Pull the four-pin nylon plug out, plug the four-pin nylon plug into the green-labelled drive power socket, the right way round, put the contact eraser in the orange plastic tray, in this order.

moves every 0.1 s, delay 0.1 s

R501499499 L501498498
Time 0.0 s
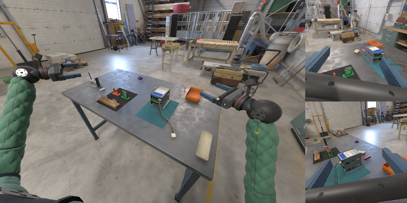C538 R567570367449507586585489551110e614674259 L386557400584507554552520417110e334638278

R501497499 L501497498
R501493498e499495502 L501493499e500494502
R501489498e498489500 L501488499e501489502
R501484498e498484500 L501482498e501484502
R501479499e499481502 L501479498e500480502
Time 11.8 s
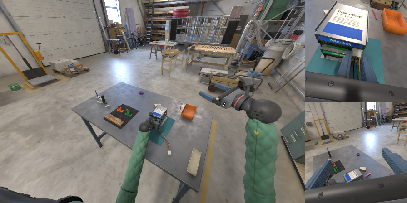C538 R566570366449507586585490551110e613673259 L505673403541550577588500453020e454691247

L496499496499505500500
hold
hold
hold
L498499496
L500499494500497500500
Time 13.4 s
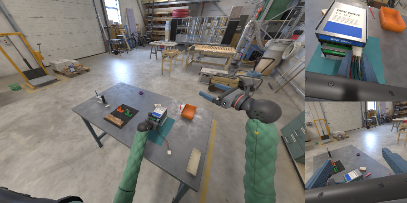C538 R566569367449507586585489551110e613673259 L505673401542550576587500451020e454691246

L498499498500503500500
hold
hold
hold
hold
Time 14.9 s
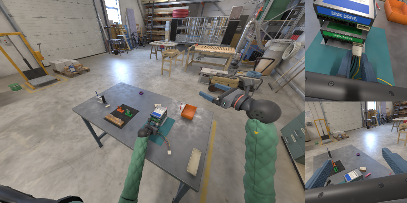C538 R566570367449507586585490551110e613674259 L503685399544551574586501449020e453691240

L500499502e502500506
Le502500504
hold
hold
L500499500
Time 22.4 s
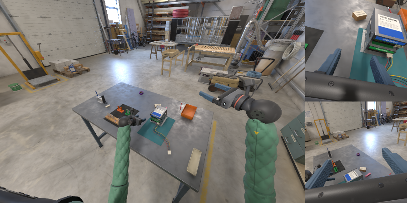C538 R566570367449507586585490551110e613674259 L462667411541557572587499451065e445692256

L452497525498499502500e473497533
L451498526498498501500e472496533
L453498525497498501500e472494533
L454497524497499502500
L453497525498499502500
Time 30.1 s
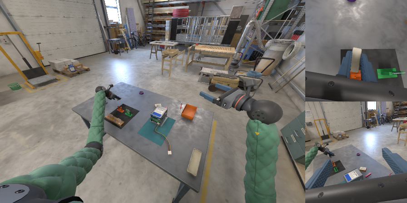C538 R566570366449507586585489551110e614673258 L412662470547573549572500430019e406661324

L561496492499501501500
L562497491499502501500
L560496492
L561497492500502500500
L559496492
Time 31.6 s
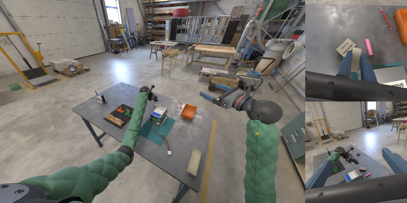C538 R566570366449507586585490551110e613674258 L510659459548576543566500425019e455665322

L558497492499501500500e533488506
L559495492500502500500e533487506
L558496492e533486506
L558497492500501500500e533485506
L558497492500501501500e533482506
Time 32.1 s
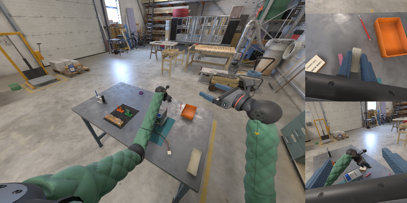C538 R566570366449507586585490551110e612674258 L543658455549577541564500424019e472659323

L557501492500501501500e533481506
L557506491499501500500e532481505
L555513492500502500500e529481505
L552518492e516482511
L543522493e511484513
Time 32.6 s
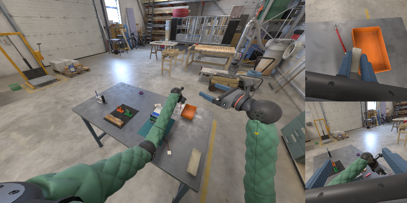C538 R566570366449507586585490551110e612674258 L575663452549578539562500422019e486652325

L535525495e514485510
L526522495499501499500e510486510
L518518496e503486513
L509513498500500500500e501489511
L504508498
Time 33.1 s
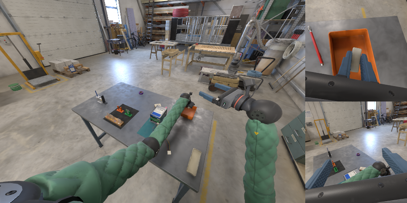C538 R565570366449507586585490551110e612674258 L591675450549578538562500421019e488647328

L502502498
hold
hold
hold
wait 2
L497498500
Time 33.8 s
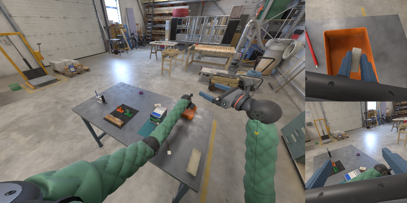C538 R565570366449507586585490551110e612673258 L592677450549578539562500421019e488647328

L496498500
hold
hold
L500503498
L501509498
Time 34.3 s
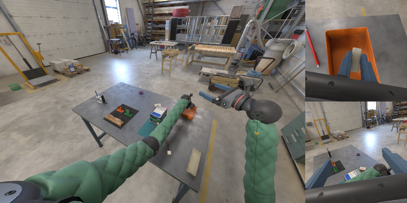C538 R565570366449507586585490551110e612673258 L592678450549578539562500421019e488647328

L501517499
L500522499501500500500
L499522498
L499516498
L499511499
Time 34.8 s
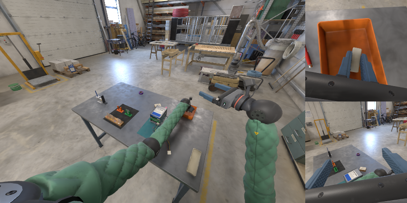C538 R565570366449507586585490551110e612673258 L593689449549578539562501421019e489648326

L498507499
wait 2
L499498499
hold
L499498499500500499519
hold
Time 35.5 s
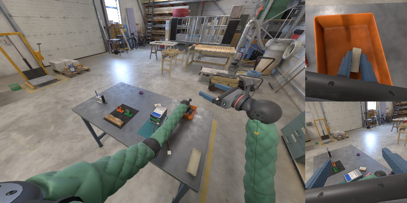C538 R565570366449507586585490551110e612673258 L593691450549578539562500421019e489648326

L499498499500500500500
hold
L499497499
L498493499
L498487499e501491509
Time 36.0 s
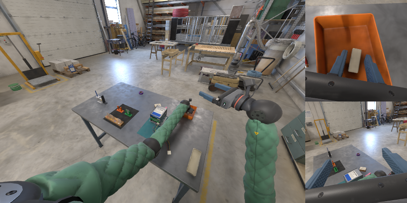C538 R565570366449507586585490551110e612673258 L593690450549578539562500421038e489648326

L498478499
L497469498500500500527
L494462494
L489458491e495499503
L485462488e492503502
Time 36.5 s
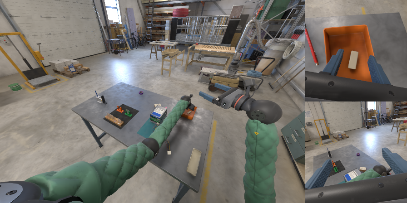C538 R565570366449507586585490551110e612674258 L589672447549578539562501422065e486650326

L483468487e492505499
L484476488e494504499
L487481490e495502500
L491486493
L495491495
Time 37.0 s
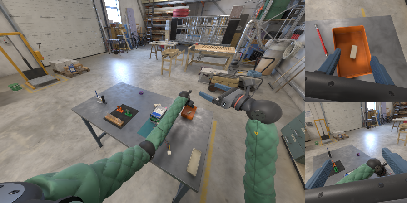C538 R566570366449507586585490551110e612673258 L583662442549578539562500421065e482654324

L497496497
hold
L499498499
hold
hold
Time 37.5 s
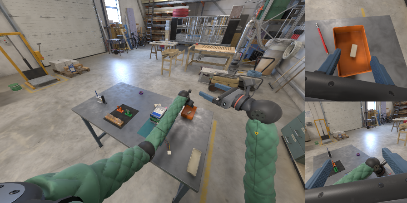C538 R566570366449507586585490551110e612673258 L583661442549578539562500421065e482655324

hold
hold
hold
hold
hold
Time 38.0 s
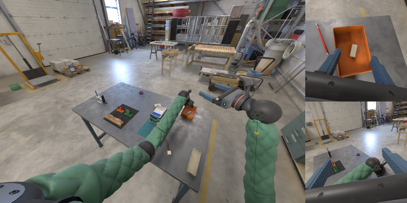C538 R566570366449507586585490551110e612673258 L583661442549578539562500421065e482655324

done
